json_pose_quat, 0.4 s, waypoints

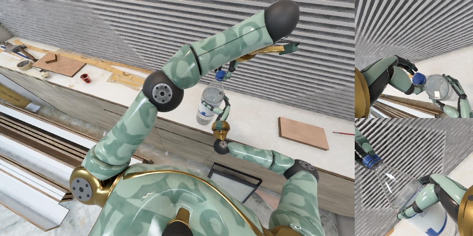R 467 -12 1092, 64 77 1, 77 -64 1, 80, tips 13 -7 104, 19 86 105, 4 85 106. L 471 -7 1217, 0 0 -100, -82 -58 1, 38, tips 13 -14 104, 20 -65 106, 5 -64 105. Camera 119 20 1485, 46 17 -87, 34 -94 0
{"right": {"position": [0.467, -0.012, 1.092], "rotation": [0.299, -0.637, -0.301, -0.644], "gripper": 0.080, "thumb": [0.013, -0.007, 0.104], "index": [0.019, 0.086, 0.105], "middle": [0.004, 0.085, 0.106]}, "left": {"position": [0.471, -0.007, 1.217], "rotation": [0.003, 0.887, -0.461, -0.001], "gripper": 0.038, "thumb": [0.013, -0.014, 0.104], "index": [0.020, -0.065, 0.106], "middle": [0.005, -0.064, 0.105]}}

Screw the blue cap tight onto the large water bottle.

{"right": {"position": [0.467, -0.012, 1.089], "rotation": [0.304, -0.638, -0.304, -0.638], "gripper": 0.066, "thumb": [0.011, 0.037, 0.103], "index": [0.017, 0.056, 0.107], "middle": [0.004, 0.063, 0.104]}, "left": {"position": [0.472, -0.007, 1.217], "rotation": [0.001, 0.887, -0.461, -0.001], "gripper": 0.031, "thumb": [0.013, -0.019, 0.104], "index": [0.020, -0.059, 0.106], "middle": [0.005, -0.059, 0.105]}}
